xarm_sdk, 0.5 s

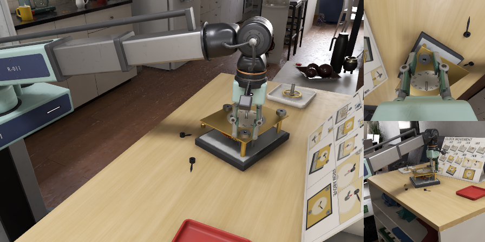R 813 173 101, 0 0 -100, -96 -27 0, 34. Base. Camera 996 -444 489, -44 75 -50, 87 50 -1
arm.set_servo_cartesian([813.1, 173.0, 100.6, -180.0, 0.0, -74.4])
arm.set_gripper_position(302)
base.move(0.0, 0.0, 0.0)

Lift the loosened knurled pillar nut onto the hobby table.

arm.set_servo_cartesian([812.9, 173.1, 100.4, -180.0, -0.1, -102.8])
arm.set_gripper_position(2)
base.move(0.0, -0.2, 0.0)
